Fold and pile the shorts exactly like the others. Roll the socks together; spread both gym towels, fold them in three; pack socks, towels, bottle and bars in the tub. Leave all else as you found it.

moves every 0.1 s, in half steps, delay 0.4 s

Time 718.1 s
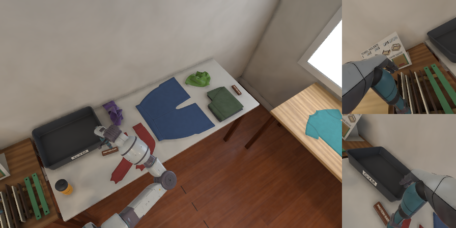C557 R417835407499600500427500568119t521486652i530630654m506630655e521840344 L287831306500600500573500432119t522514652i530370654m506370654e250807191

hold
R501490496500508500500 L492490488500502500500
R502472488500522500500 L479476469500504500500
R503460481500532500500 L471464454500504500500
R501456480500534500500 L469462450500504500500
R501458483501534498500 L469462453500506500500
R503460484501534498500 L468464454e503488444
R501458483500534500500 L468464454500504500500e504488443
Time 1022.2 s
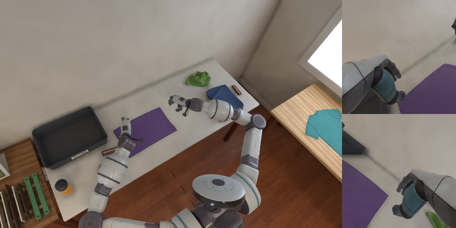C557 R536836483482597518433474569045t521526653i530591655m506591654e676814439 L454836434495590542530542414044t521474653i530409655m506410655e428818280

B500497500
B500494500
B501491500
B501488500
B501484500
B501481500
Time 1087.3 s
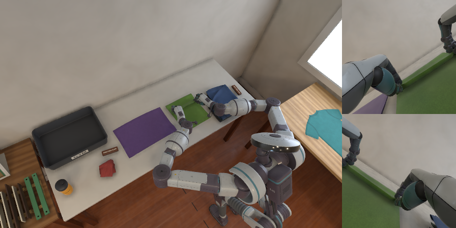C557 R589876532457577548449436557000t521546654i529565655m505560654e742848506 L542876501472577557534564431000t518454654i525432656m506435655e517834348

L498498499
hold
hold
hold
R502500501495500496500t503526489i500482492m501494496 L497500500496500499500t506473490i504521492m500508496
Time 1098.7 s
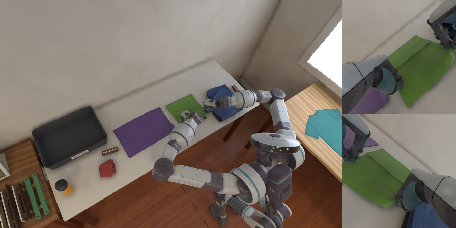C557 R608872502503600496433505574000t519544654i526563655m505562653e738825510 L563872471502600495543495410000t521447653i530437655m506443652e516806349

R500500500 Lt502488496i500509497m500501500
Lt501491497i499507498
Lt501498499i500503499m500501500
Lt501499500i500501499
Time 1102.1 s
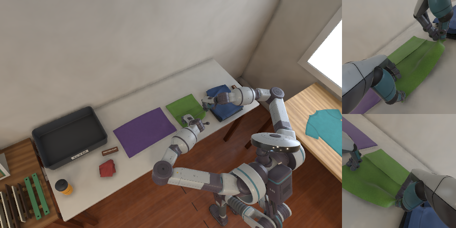C557 R607869505506600494433509574000t519544654i526563655m505562653e735822511 L567878468497600505543506410042t521473653i530411655m506411655e515811346

L500506500t501499500
hold
hold
L499504502t501496500i500504500m500504500
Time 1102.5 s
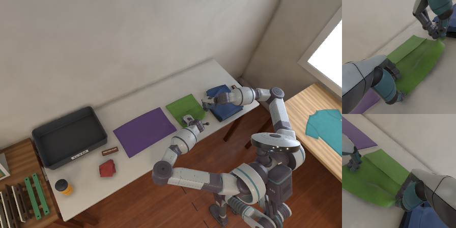C557 R607869505506600494433509574000t519544654i526563655m505562653e735822511 L567880468497600505543506410042t521473653i530411655m506411655e515812346

L497504503t501495500i500506500m500505500
L498504506i500506500m500505500
L498504506t500496500i500506500m500505500
L498504506t500496500i500506500m500505500
L495504506t500496500i500506500m500505500
L495504506t500496500i500506500m500505500
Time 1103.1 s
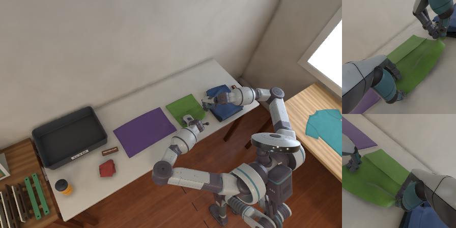C557 R607869504506600494433509574000t519544654i526563655m505562653e735822511 L567880468497600505543506410034t521470653i530415655m506415655e515812346

L495504506t500495500i500506500m500505500
L495504506t500495500i500506500m500505500
L496504507t500495500i500507500m500505500
L498504506t500495500i500507500m500506500
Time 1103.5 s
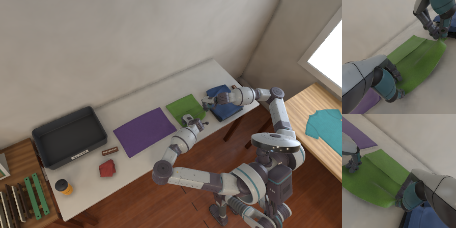C557 R607869504506600494433509574000t519544654i526563655m505562653e735822511 L567880469498600505543506410024t521467653i530423655m506421655e515812347

L496504505t501495500i500507500m500506500
L495504506t501494500i500507499m500506500
Lt500494500i500507499m500506500
L499504504t500494500m500506500
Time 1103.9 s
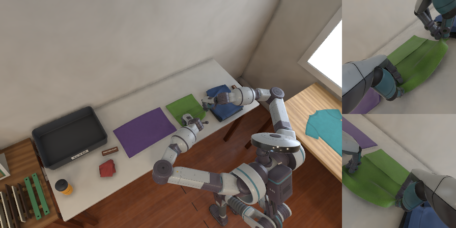C557 R607869504506600494433509574000t519544654i526563655m505562653e735822511 L566880471498600505543506410013t521462653i530430655m506428655e515812348

L497506503t500497499i500503499m500502499
L497506503t501486496i499509497m500505498
Lt502476492i499515494m501507496
Lt503469489i498519492m501509496
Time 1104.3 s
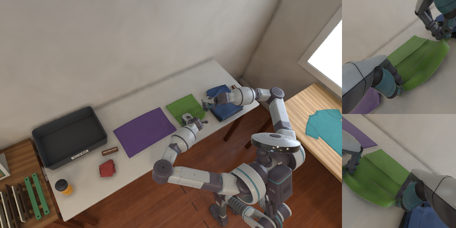C557 R607869504506600494433509574000t519544654i526563655m505562653e735822511 L566880472497600505543506410002t521458654i530436655m506435655e516812348

hold
hold
Li495517493
hold
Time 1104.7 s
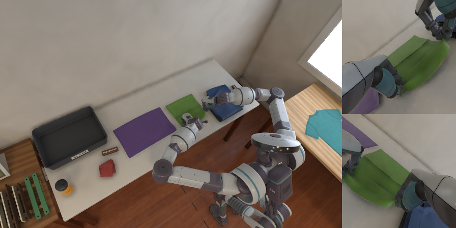C557 R607869504506600494433509574000t519544654i526563655m505562653e735822511 L566880472497600505543506410000t522457654i531439654m506439654e516812349

L497496503498500499500i497518492e502488504
L495478506493500496500
L492466512490500497500
L490462515488500495500
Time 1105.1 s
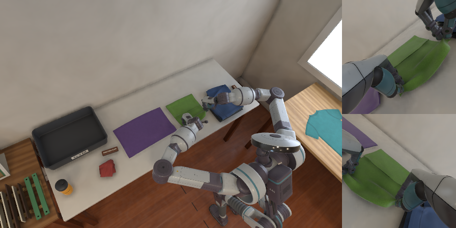C557 R607869504506600494433509574000t519544654i526563655m505562653e735822511 L565880472497600505543506410000t519456654i528438654m506441653e516812349

L487466518488498495500
L485470521491500495500
R495494506498500499500 L484472525491500495500
R486486520495500496500 L479474527491500495500e508478525
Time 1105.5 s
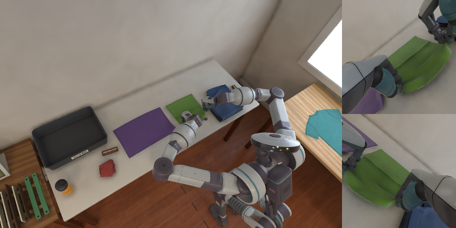C557 R607869505506600494433509574000t519544654i526563655m505562653e735822511 L564875474500600500543500410000t520456654i530439654m506441653e516809351

R478480531492500494500 L478476531490500497500
R476478537491500492500 L477478533490500497500
R475480539492500494500e466482503 L476482535490500494500
R476484540492500494500e462482502 L476484535490500494500
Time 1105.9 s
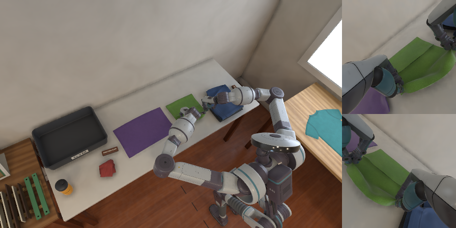C557 R606868505506600493433510574000t519544654i526563655m505562653e735822511 L561869478504600493544492410000t520456654i530439654m506441653e517805355

R473488540494500492500e462486502 L474486536490500497500
R472490542492500494500 L473490538491500498500t504470489
R472494542492500494500 L473494538491500495500
R474496543494500495500 L473496538491500495500
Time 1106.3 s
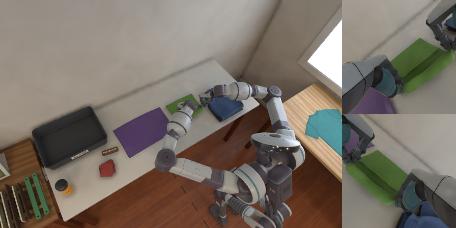C557 R601864513512598487434518573000t519544654i526563655m505562653e728819511 L556865485508599485543483411000t520457654i530439654m506441653e519801362

R472500542494500495500 L473500538490500497500e516498543
R473502540494500492500 L473502538490500497500e518498544
R475506539494500492500 L476504537491500495500e517500541
R475510539492500494500 L476510535491500495500e517506541
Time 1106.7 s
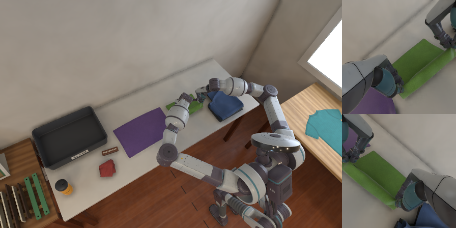C557 R595862522517597480435526572000t519544654i526563655m505562653e719817511 L551862492511597478542475413000t520457654i530439654m506441653e521800370

R476512537492500494500 L477512533491500498500e519506542
R479514534494500495500 L478514531491500498500e521508547
R480518530495500493500 L481518528490500497500e522510545
R482522527494500492500 L482522524491500495500
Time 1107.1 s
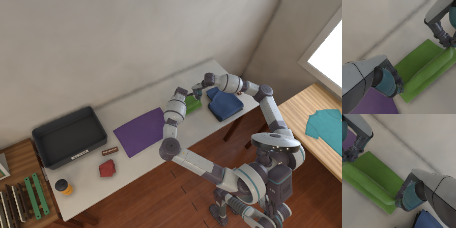C557 R590863530523594475437534570000t519544654i526563655m505562653e709817511 L545863500515594471541467415000t520457654i530439654m506441653e525801379

R484526525492500494500 L485526521491500495500
R486528522492502494500 L487528518490500497500
R489530517495500493500 L491530516490500497500
R491532513495500493500 L491532513491500498500m500505497
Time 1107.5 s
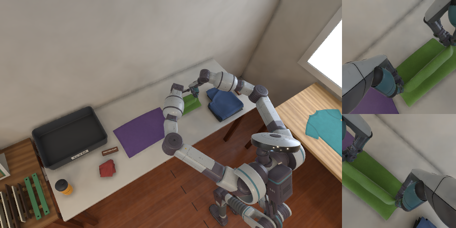C557 R585866537528591470439541568000t519544654i526562655m505562653e699817509 L541866506518591464540460418000t520457654i530439654m506441653e529802389

R495528509494500495500 L494526508494500498500
L497514503
hold
hold
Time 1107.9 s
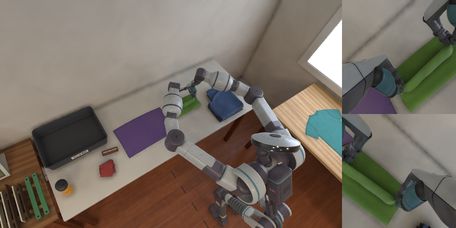C557 R583872541532588464441548565000t519544654i526562654m505562653e690819507 L538872510521588457538452421000t520457654i530439654m506441653e534806397

hold
hold
R499502502 L499502502498500499500
R499502502
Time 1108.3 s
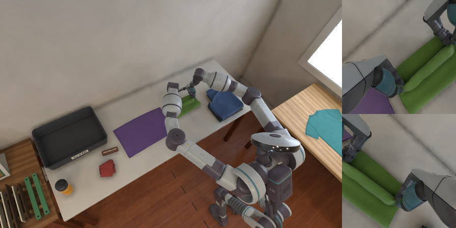C557 R582874542533586462442550564000t519544654i526562654m505562653e687821506 L538875510522587456538451422000t520457654i530439654m505441653e535809400

hold
L500500500
hold
hold
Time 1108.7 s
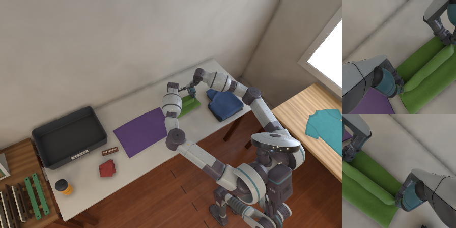C557 R582874542533586462442550564000t519544654i526562654m505562653e687821506 L538875510522587455538450422000t520457654i530439654m505441653e535809400

R500498500506500505500t505526490i503484493m501498498 L499500502507500504500t504474490i499513494m501502498
R501496498514500512500t504509496i503499499m501510501 L499498502516500509500t502490496i500498499m500489501
R504496495517500514500t502489499i502518501m500520502e549496513 L500494500521500510500t501510499i500482501m500481501e474488462
R504496495517500514500t501481500i500522501m500524502 L500494500519500508500t500519500i499481499m500477502
R503496497515500513500t501478501i500521500m500518501 L498496499519500508500t501522501i499476500m500484501
R503500497514500515500t500489500i500513499m500509500 L501500498519500508500t500511501i500486500m500488501
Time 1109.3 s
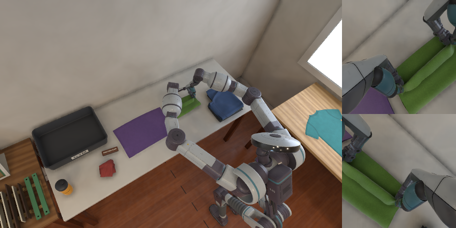C557 R582874542532588464441548565000t519544654i527563655m505562653e688821506 L537875511521588457538452421000t520457654i530438655m506441653e535809399

R503498497514500515500t500497500i500505499 L501498496519500508500t500503500
R503496497515500516500t500501500 L502498494519500508500t500499500i500499500
R504496495517500514500 L502496494519500508500
R504500495515500513500 L502498494519500508500e483498464
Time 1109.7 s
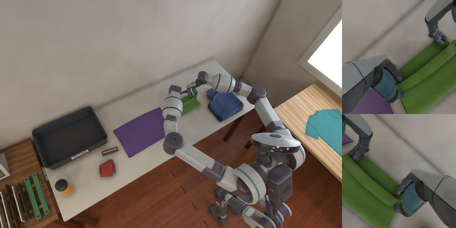C557 R582874541524594474438535570030t522533653i530581656m506584654e698821509 L537874511515593468541464416027t521468653i530421655m506419654e530807391

R504500495514500515500 L504498495519500508500
R504500498514500515500 L502500494519500508500
R503498497515500513500e536502501 L504500495519500508500
R504500495515500513500 L501498496519500508500
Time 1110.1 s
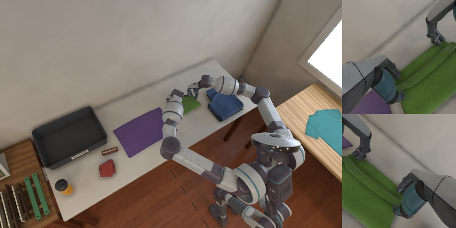C557 R582873541512598487435518573043t522526653i530589655m506589654e707822510 L537874511508598483543481412043t521474653i530410655m506411655e526807383

R502498494517500514500 L501498496519500508500
R503500497515500513500 L502500494519500508500
R501500498508500509500
L501502498504500501500
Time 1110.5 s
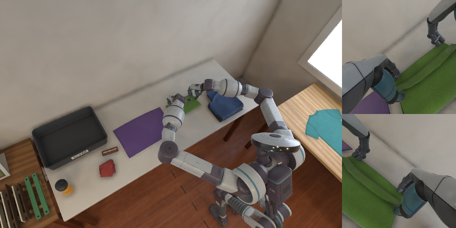C557 R583873541502600498433503575042t522527653i530589655m506590654e714824511 L538874510501600497544497410042t521473653i530410655m506411655e523807376

R500502500500500500500
hold
R500500500502500501500
R502504501506500505500 L498504499506500505500e498498493
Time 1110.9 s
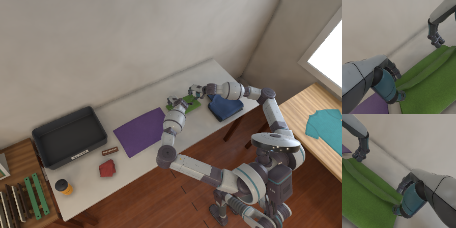C557 R583873541493600507434490574042t522527653i530589655m506590654e720826511 L538873510496599509544510411042t521473653i530410655m506411655e521810370

R503508503511500509500 L498510499512500508500
R498508506512500510500 L496510505515500507500
R494506510511500509500 L492508509513500506500
R490504515508500506500 L490502515510500503500
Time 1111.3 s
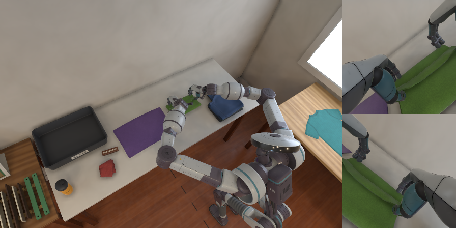C557 R583873541493599508434489574042t522527653i530589655m506590654e720826511 L538873510496599510544511411042t521473653i530410655m506411655e521810370

R489502519506500505500 L489500517506500502500
R486498520e492496501 L489500519
R487500518 L487500521502500501500
R487498518 L486500520
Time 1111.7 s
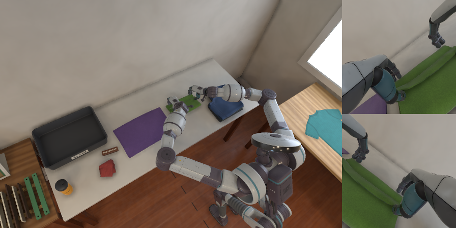C557 R582874542486598516435479573042t522527653i530589655m506590654e723829511 L537875511490598519543521412042t521473653i530410655m506411655e520812368

R487502518 L486500520e505494515
R487500521 L487500518
R489502522 L489498519
R490500518 L489498517
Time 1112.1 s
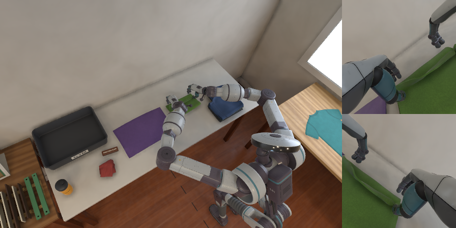C557 R579874547484597518435476572042t522527653i530589655m506590654e721829511 L534875515489597521543524413042t521473653i530410655m506411655e521813370

R490496512 L491496513
L494496508
R499498502
hold
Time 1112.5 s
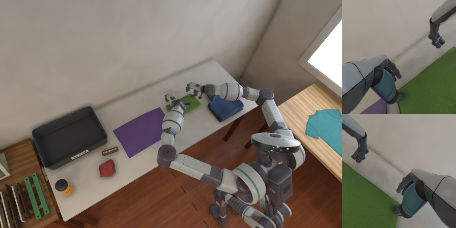C557 R577874551484597518435476573042t522527653i530589655m506590654e718829511 L531875519489597521543524413042t521473653i530410655m506411655e522813373

hold
hold
hold
hold
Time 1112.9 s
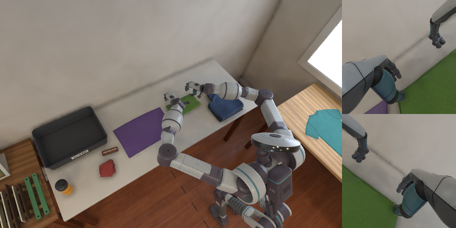C557 R575874552484597518435476572042t522527653i530589655m506590654e717829511 L530874521489597522543524413042t521473653i530410655m506411655e522813375

hold
R500484500 L500486500
R500470500 L500472500
R500462500 L500462500
R504464495e502476501 L501464498e497478497
R513462482495496496500 L501464490498504499500e498472490
R524460465491494492500 L500462482496506499500
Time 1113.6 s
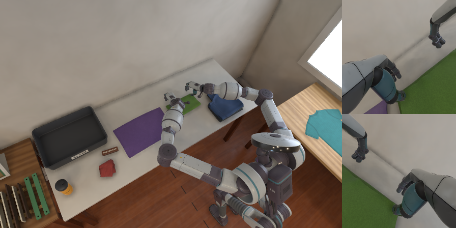C557 R575873552484597518435476572042t522527653i530589655m506590654e717829511 L530874521489597522543524413042t521473653i530410655m506411655e522813375

R531458455491494489500 L500458479494506498500
R532460454491494489500 L500458479494506498500
R533462455489494491500 L498460477494506498500
R532462456489492491500e521468500 L500462479494506498500
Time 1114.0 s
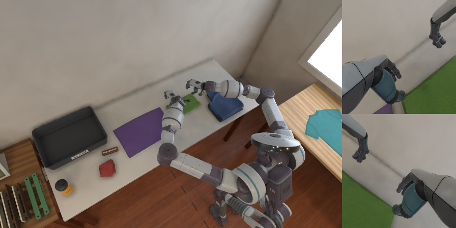C557 R576865551485597517434477572042t522527653i530589655m506590654e718824511 L530866521490597521542524412042t521473653i530410655m506411655e522808373

R532460456491492489500 L500462479494506498500
R532458454489494488500 L500460479494508498500
R532460454488494490500 L498460477494508498500
R528464458489494491500 L500462479495506496500e497476485
